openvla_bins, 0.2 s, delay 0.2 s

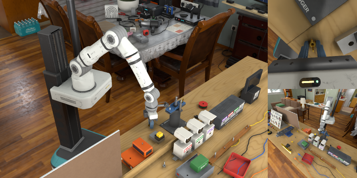R 102 216 1633, 1 82 58, 21 56 -80, 22. Base. Camera 1127, -1 -82 -57

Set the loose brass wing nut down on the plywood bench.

128 127 128 128 128 128 107 128 128 128
